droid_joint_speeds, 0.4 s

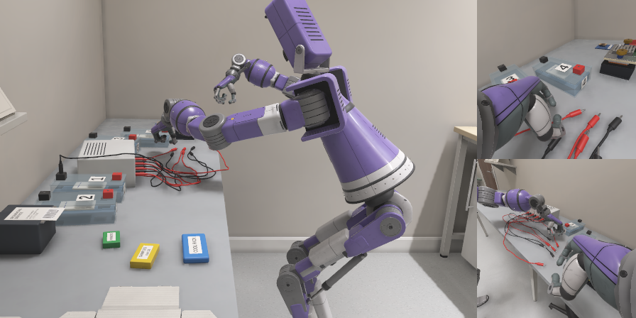R joints 107 64 -50 68 115 -95 -29, 522 -360 173, -29 29 -91, 71 70 0, 10, tips 17 29 107, 18 65 108, 7 44 74, -10 40 66. L joints 103 5 -61 58 55 -57 40, 686 -101 40, -9 -39 -92, -97 23 0, 11, tips 17 -29 106, 17 -65 107, 7 -44 74, -10 -40 66. Torso joints 314. Base. Camera -94 1640 518, 26 -93 -27, -96 -28 4

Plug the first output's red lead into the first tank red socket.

[0.00, 0.00, 0.00, 0.00, 0.00, 0.00, 0.00, 0.90, 0.000, 0.000, 0.000, 0.000, 0.000, 0.000, 0.000, 0.000, 0.000, 0.000, 0.000, 0.000, -0.05, -0.17, -0.03, -0.15, -0.11, 0.10, 0.08, 0.89, 0.000, 0.000, 0.000, 0.000, 0.000, 0.000, 0.000, 0.000, 0.000, 0.000, 0.000, 0.000, 0.000, 0.000, 0.000, 0.000]
